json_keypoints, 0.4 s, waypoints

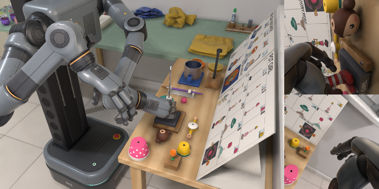R 507 -351 238, 0 0 -100, 100 0 0, 96, tips 17 -13 122, 29 106 123, 6 107 125, -18 107 121. L 564 -95 56, 4 82 -57, -100 6 1, 21, tips 17 -20 123, 26 -72 125, 6 -44 75, -13 -40 70. Base. Camera 836 -779 680, -39 70 -60, 88 47 -3
{"right": {"points": [507.5, -351.4, 357.8, 449.5, -351.3, 237.8, 565.5, -351.3, 237.8], "thumb": [16.8, -12.7, 121.9], "index": [29.1, 106.0, 123.5], "middle": [5.6, 107.0, 124.6], "ring": [-18.0, 106.8, 121.1]}, "left": {"points": [559.3, -194.0, 123.5, 543.8, -94.0, 55.8, 584.6, -96.3, 55.4], "thumb": [16.6, -20.5, 123.3], "index": [25.8, -72.2, 125.0], "middle": [5.6, -43.5, 74.7], "ring": [-13.0, -40.3, 70.4]}, "base": [0.0, 0.0, 0.000]}

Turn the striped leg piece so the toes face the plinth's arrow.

{"right": {"points": [507.5, -350.9, 358.0, 449.5, -350.9, 238.0, 565.5, -350.9, 238.0]}, "left": {"points": [549.5, -230.5, 153.2, 540.2, -129.7, 85.6, 581.0, -134.5, 85.4], "thumb": [16.7, -20.4, 123.3], "index": [25.4, -72.1, 125.0], "middle": [5.6, -43.8, 74.5], "ring": [-13.1, -40.1, 67.4]}, "base": [0.2, 0.0, 0.000]}
